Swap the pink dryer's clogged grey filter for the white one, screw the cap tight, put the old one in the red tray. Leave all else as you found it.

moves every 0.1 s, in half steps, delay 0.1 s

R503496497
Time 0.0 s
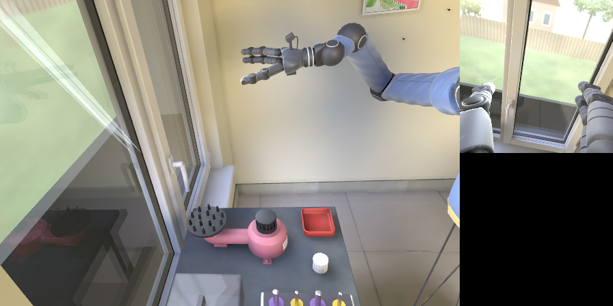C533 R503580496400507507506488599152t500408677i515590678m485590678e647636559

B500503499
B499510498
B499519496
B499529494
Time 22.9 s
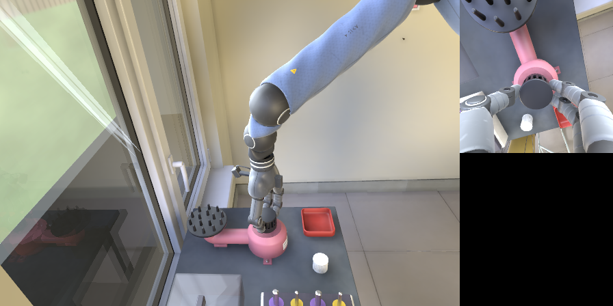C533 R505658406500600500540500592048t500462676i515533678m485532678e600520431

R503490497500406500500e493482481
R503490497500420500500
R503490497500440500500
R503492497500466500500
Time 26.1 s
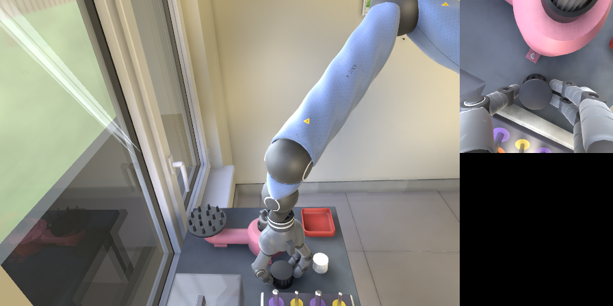C533 R511677375500600500593500537053t500459676i515535678m485534678e587536431

Rt500494500i500507500m500509500
Rt500497500m500506500
Ri500503500m500504500
R501490498t500501500i500502500
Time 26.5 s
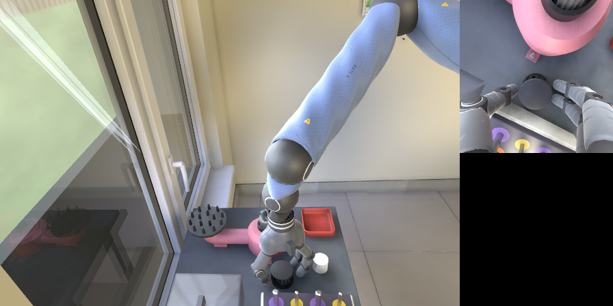C533 R512677375500600500593500537065t500454676i515542678m485542678e587536432

R501482498
R501468498
R501452498t500502500i500498500m500497500e515486504
R499432510505486509500t500505500i500495500m500495500e535476511
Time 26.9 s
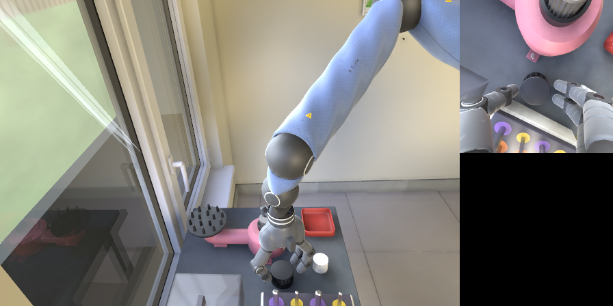C533 R512673375500600500593500537066t500455676i515543678m485543678e588534432

R498416527513468522500e558464517
R498418543521456528500t500505500i500496500m500496500e572466526
R496432554528450531500t500504500i500497500m500496500e575480532
R493452567533448533500t500501500i500499500m500499500
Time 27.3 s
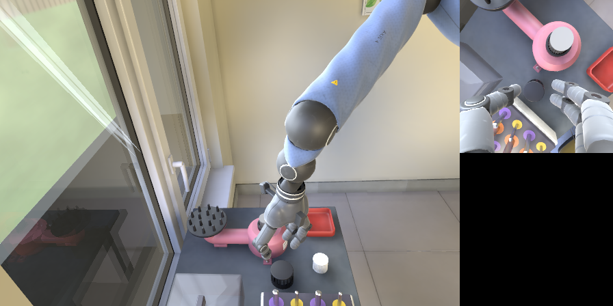C533 R510657382482598509580509559056t500460676i515538678m485538678e600527435

R489464572537450531500t500501500
R491478573535456524500
R492490569530466520500
R494500555523478514500e542542537
